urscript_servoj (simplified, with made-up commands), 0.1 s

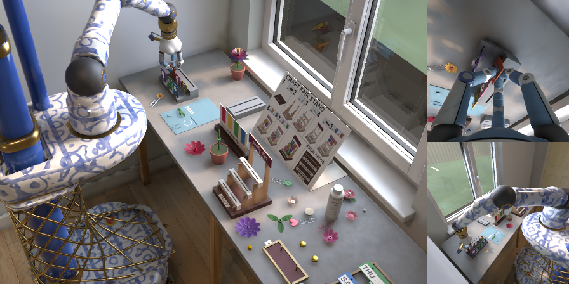R joints -58 71 -29 67 35 48 24, 500 390 67, 4 0 -100, 100 0 4, 2, tips 0 -11 147, 5 5 145, -7 5 144. Torso joints 501. Base. Camera -213 -1244 1320, 35 64 -69, 88 -48 0
servoj([-1.0050, 1.2392, -0.4979, 1.1722, 0.6031, 0.8421, 0.4119])
rq_move(251)
set_thumb([0.000, -0.011, 0.147])
set_index([0.005, 0.005, 0.145])
set_middle([-0.007, 0.005, 0.144])
set_torso([0.501])
set_base([0.000, 0.000, 0.0000])

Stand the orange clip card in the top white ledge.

servoj([-1.0076, 1.2278, -0.5007, 1.1775, 0.5993, 0.8484, 0.4137])
rq_move(255)
set_thumb([0.000, 0.001, 0.140])
set_index([-0.006, -0.004, 0.137])
set_middle([0.003, -0.001, 0.138])
set_base([0.000, 0.000, 0.0003])
